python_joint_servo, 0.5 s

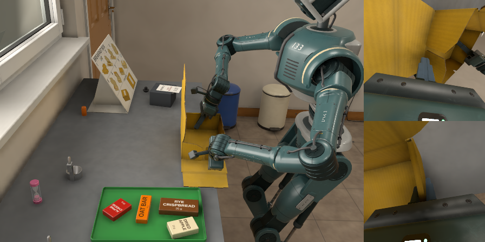R joints 71 37 -104 115 40 -73 90, 432 -118 23, 41 0 -91, 1 -100 1, 9. L joints 37 60 -65 106 102 -48 22, 388 156 32, 4 -71 -70, -3 -70 71, 0. Torso joints 413. Base. Camera 532 1256 761, -2 -89 -46, -100 0 4
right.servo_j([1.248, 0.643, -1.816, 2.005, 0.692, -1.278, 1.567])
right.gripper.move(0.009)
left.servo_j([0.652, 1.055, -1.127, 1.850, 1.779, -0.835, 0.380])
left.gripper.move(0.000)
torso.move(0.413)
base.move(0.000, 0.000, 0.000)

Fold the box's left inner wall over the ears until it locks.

right.servo_j([1.243, 0.642, -1.819, 2.006, 0.681, -1.282, 1.577])
right.gripper.move(0.000)
left.servo_j([0.636, 1.080, -1.120, 1.866, 1.786, -0.818, 0.355])
